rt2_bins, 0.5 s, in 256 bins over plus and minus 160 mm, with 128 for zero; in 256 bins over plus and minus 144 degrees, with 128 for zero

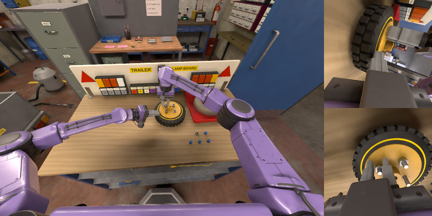R 607 -29 74, 0 0 -100, -5 -100 0, 21. L 540 23 67, 37 -85 -36, 15 -33 93, 0. Base. Head -1 48. Camera 126 -2 569, 67 -1 -74, -1 -100 0

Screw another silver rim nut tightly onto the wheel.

0 127 125 128 128 128 101 255 128 128 128 128 128 128 255 128 128 128 128 128
